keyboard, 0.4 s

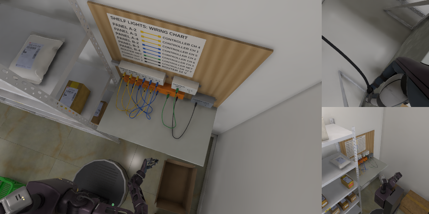R -27 1217 29, 94 20 28, -30 8 95, 1, tips 11 28 105, 14 48 107, 5 37 55, -8 35 49, -18 34 45. Base. Camera 1977, 1 94 33, 100 -1 0

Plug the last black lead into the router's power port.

> r38 s1 x1
